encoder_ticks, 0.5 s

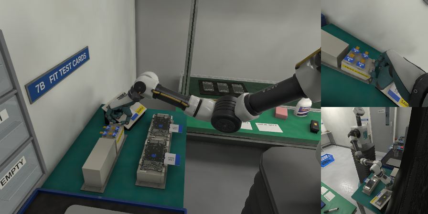R joints 33 23 71 32 -66 -6, 607 -385 69, 5 14 -99, 100 0 5, 8, tips 18 31 106, 18 63 108, 6 43 74, -10 40 66, -22 39 59. Torso joints 418. Base. Camera 342 310 594, 11 -85 -51, -99 -16 4
2422,2312,2854,2414,1298,1978,8,18,31,106,18,63,108,6,43,74,-10,40,66,-22,39,59,418,0,0,2048

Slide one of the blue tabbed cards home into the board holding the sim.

2436,2307,2832,2411,1305,1969,8,17,31,107,18,63,108,6,44,74,-10,40,66,-22,39,59,418,0,0,2048
